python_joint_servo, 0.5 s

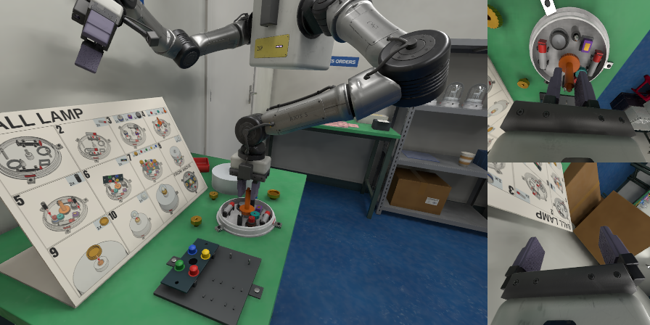R joints 67 -12 -49 55 49 -69 41, 662 185 403, 35 55 -76, -24 83 50, 94. L joints 36 61 -80 112 51 -66 96, 347 320 83, 0 0 -100, -64 77 0, 25. Torso joints 560. Base. Camera 654 778 380, -49 -79 -36, -86 51 7
right.servo_j([1.172, -0.202, -0.851, 0.964, 0.847, -1.206, 0.724])
right.gripper.move(0.094)
left.servo_j([0.633, 1.070, -1.394, 1.949, 0.883, -1.147, 1.678])
left.gripper.move(0.025)
torso.move(0.560)
base.move(0.000, 0.000, 0.000)

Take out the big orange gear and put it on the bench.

left.servo_j([0.621, 1.057, -1.397, 1.924, 0.873, -1.131, 1.673])
left.gripper.move(0.010)
